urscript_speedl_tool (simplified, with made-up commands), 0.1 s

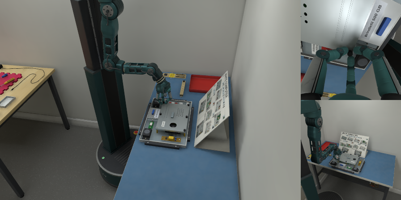R 39 973 1224, 0 100 0, -91 0 41, 16, tips 0 -16 152, 14 8 153, -15 9 153. Base. Camera 1043, -3 62 79, 100 5 0

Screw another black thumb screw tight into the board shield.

speedl(in_tool([0.000, 0.000, 0.000, 0.01, 0.01, 0.64]), a=5)
rq_move(240)
set_thumb([0.000, 0.009, -0.006])
set_index([-0.014, -0.005, -0.010])
set_middle([0.017, -0.007, -0.010])
set_base([0.000, 0.000, 0.00])
